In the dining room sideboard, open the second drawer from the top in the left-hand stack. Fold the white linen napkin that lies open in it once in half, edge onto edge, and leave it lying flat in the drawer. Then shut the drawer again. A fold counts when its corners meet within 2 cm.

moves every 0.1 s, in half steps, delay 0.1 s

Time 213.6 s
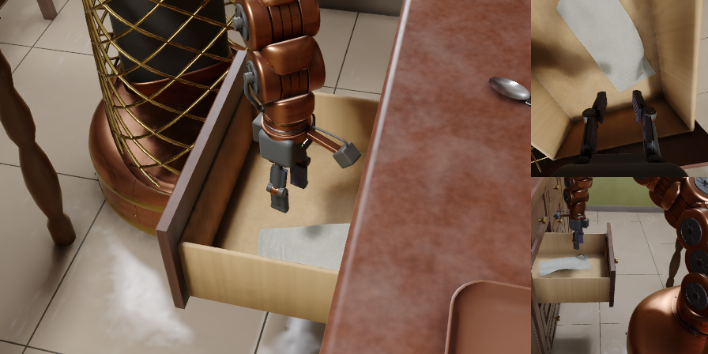C548 R501698426500600499450499414042e485597468

R515420562503472500500
R515426559501474501500
R513436549501478501500
R510452538503482503500
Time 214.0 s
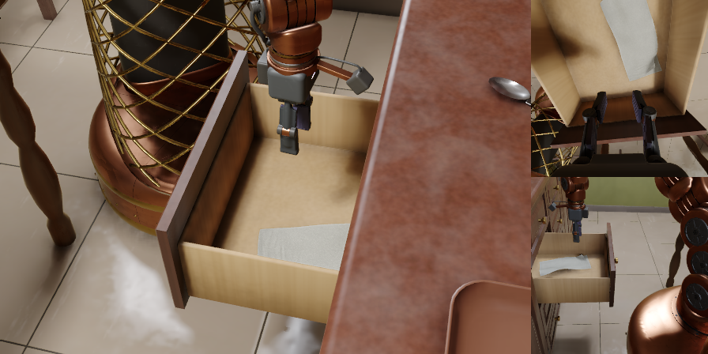C548 R503681439500600499467499406042e488580480

R506468525503488500500
R504484513503492500500
R503496506
hold
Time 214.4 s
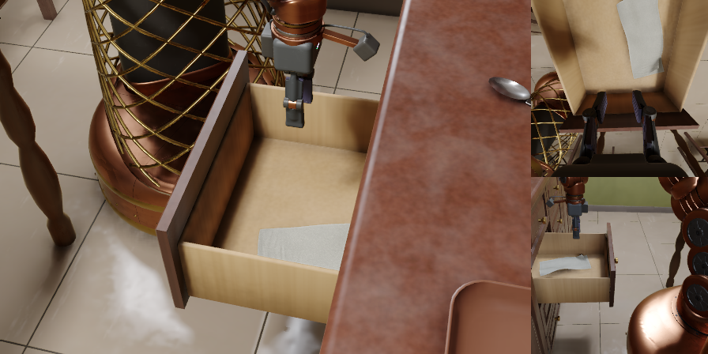C548 R505676443500600500474500403042e489573486

hold
hold
R498516490499504501460
R497534477494510503460
R495558465492516506460
